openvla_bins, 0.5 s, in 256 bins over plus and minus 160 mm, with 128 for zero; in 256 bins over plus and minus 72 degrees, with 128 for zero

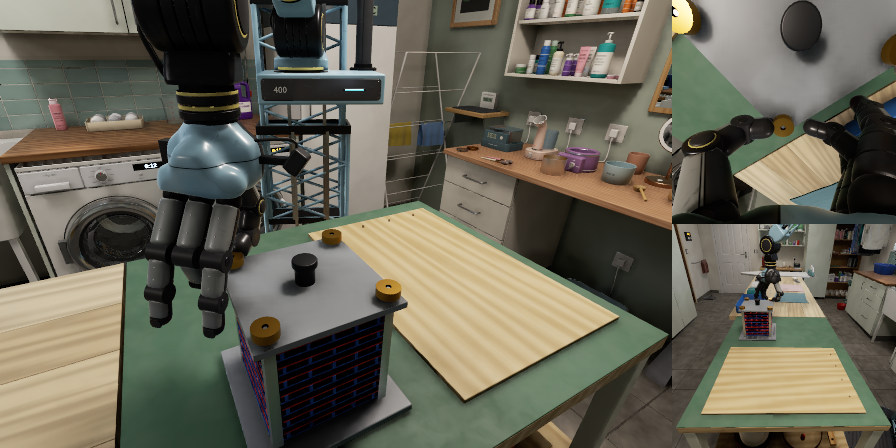R -130 50 440, -1 90 44, -23 42 -88, 36, tips 0 -24 156, 30 94 176, 0 35 162, -30 94 176. Base. Camera 413, 1 -90 -44

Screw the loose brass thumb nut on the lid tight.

128 128 128 128 171 150 9 128 129 129 128 128 128 128 128 128 128 128 128 128 128 128
